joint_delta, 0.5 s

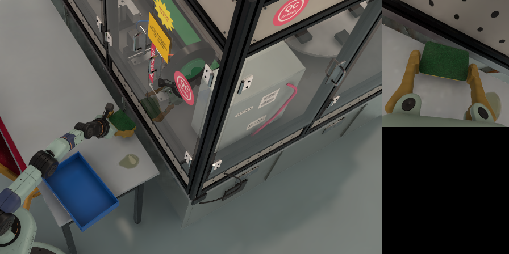R joints 25 79 38 -26 19 -148, 565 -274 38, 58 -43 -69, -59 -80 0, 100. Torso joints 622. Camera -408 -504 1963, 47 -2 -88, 16 -98 10

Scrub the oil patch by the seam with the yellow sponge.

R500507488508506491460
